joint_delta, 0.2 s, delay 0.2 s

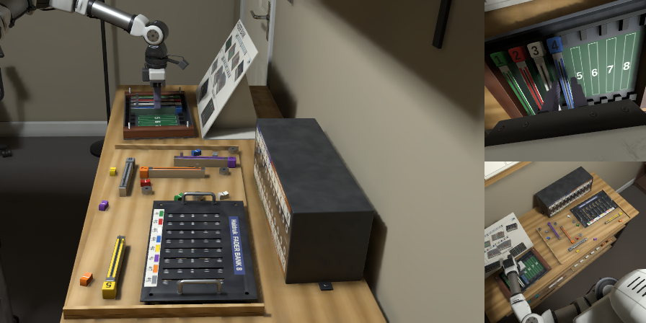R joints -87 103 107 98 79 72 -18, 637 342 844, 0 0 -100, 18 -98 0, 22. Torso joints 627. Base. Camera 874 -1287 1462, 2 89 -45, 100 0 5

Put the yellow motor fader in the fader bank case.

R511548449598471520483508
